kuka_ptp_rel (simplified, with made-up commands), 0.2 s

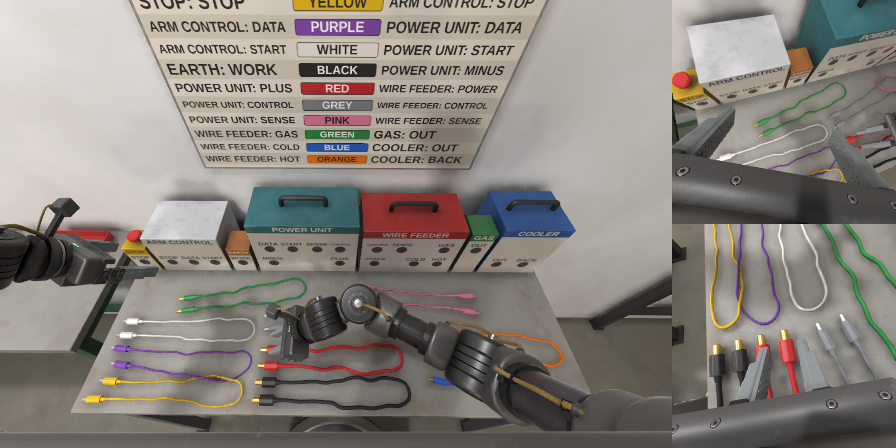R joints 26 3 -64 82 -48 -38 28, 348 149 71, 1 62 -79, 100 -1 0, 31. L joints 3 76 -4 127 -62 -15 91, 440 416 315, 50 -28 -82, -48 -88 0, 110. Torso joints 931. Base. Head 0 51. Camera 126 0 820, 62 0 -78, 0 -100 0

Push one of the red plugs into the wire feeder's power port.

R: PTP_REL {A1 -0.19, A2 -1.76, A3 -1.61, A4 -6.82, A5 4.84, A6 3.26, A7 -5.26}
R: GRIP(33.7)
L: PTP_REL {A1 -0.14, A2 0.03, A3 0.08, A4 -0.06, A5 0.09, A6 0.06, A7 -0.09}
